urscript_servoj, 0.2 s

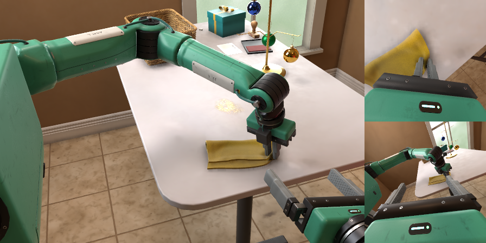R joints 35 43 -22 105 126 -65 138, 564 -160 973, 3 100 -7, 97 -4 -26, 110. L joints 86 27 -97 85 -106 81 94, 684 139 769, 19 13 -97, 55 -84 0, 12. Torso joints 502. Camera 282 -520 1373, 20 81 -55, 96 -28 -7
servoj([0.6103, 0.7451, -0.3813, 1.8240, 2.2004, -1.1369, 2.4069]) # right
rq_move(0) # right
servoj([1.5017, 0.4747, -1.6956, 1.4900, -1.8530, 1.4223, 1.6413]) # left
rq_move(227) # left
set_torso([0.502])

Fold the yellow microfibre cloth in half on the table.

servoj([1.5035, 0.4773, -1.6949, 1.4923, -1.8513, 1.4248, 1.6401]) # left
rq_move(213) # left
